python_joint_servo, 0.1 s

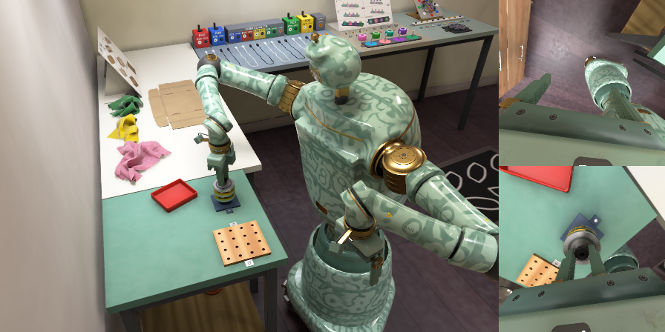R joints 129 49 -115 128 126 -90 150, 420 -200 97, 0 0 -100, -76 -65 0, 25. L joints 87 84 -58 144 151 -128 107, 313 320 136, -9 0 -100, 0 -100 0, 110. Torso joints 213. Base. Camera 843 780 924, -38 -71 -59, -87 50 -4
right.servo_j([2.249, 0.864, -2.011, 2.234, 2.198, -1.573, 2.612])
right.gripper.move(0.025)
left.servo_j([1.514, 1.474, -1.016, 2.509, 2.637, -2.236, 1.861])
left.gripper.move(0.110)
torso.move(0.213)
base.move(0.000, 0.000, 0.000)

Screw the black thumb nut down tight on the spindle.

right.servo_j([2.247, 0.867, -2.004, 2.236, 2.202, -1.582, 2.575])
right.gripper.move(0.022)
